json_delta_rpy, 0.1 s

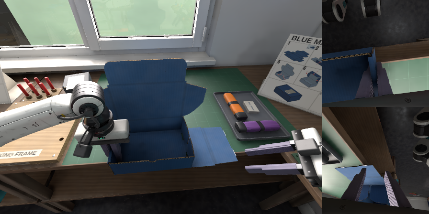R 334 -301 807, 32 60 -74, -90 43 -3, 47. L 394 124 776, 1 -1 -100, -1 100 -1, 9. Base. Head -5 43. Camera 151 -7 1229, 72 -6 -69, -8 -100 0

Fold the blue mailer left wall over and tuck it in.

{"right": {"position": {"x": 0.1, "y": -3.1, "z": -17.0}, "rotation": {"roll": 3.8, "pitch": -1.2, "yaw": -2.4}, "grip": 0.35}, "left": {"grip": 0.06}}
